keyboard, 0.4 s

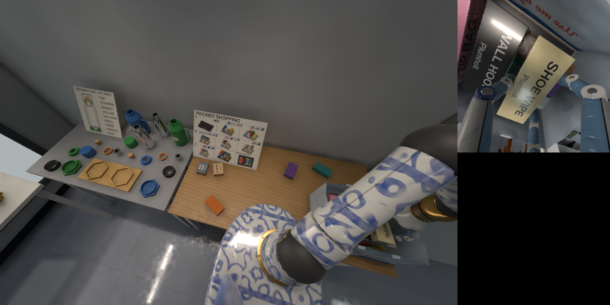R 635 676 118, 3 100 -1, 97 -3 -24, 81, tips 0 -44 153, 42 26 147, -44 26 148. Base. Camera 848, 0 83 57, 100 0 0

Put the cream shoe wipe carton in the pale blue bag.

> d1 f19 w1 x14
